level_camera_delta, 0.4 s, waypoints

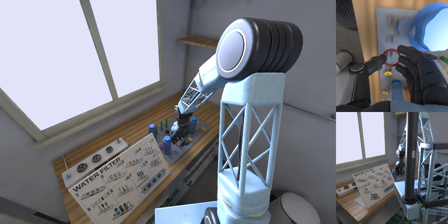R 81 726 548, -1 100 1, -70 -2 71, 31, tips 0 -26 175, 30 22 177, 0 28 179, -30 22 177. Base. Camera 1637, 0 64 77, 100 0 0

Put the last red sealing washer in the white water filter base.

R494429501500500500485t500505498i500500500m500493498r500498499 B500500500
